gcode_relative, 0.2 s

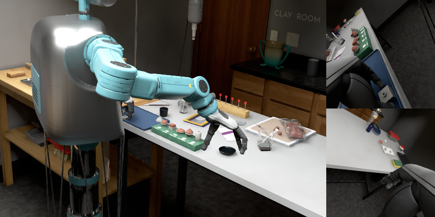R 323 -504 222, 0 1 -100, 91 -42 0, 96, tips 15 -12 123, 21 106 124, 4 106 125. L 292 323 21, 0 0 -100, -46 89 0, 21, tips 16 -22 125, 15 -72 126, 6 -44 74. Base. Camera -394 -1588 829, 39 85 -35, 91 -41 4

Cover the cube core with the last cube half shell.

T2 G91 G1 X0.0 Y0.0 Z0.0 A0.0 B0.0 C0.0 S13.6
T2 M100 (thumb) 0.1 -6.7 0.0
T2 M100 (index) 0.1 4.7 0.0
